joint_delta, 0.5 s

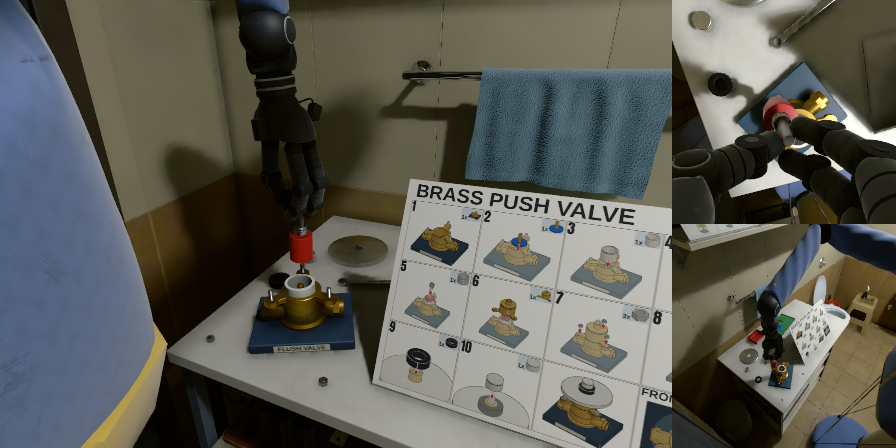R joints 100 12 -117 107 -67 3 -64, 653 39 1005, 0 -7 -100, -38 -92 7, 0, tips 0 -11 176, 15 14 179, -15 6 176. Torso joints 868. Camera 69 -281 1276, 84 36 -42, 37 -93 -4

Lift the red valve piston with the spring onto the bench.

R477448475354511532418501t500506497i500491497m500500500 T497
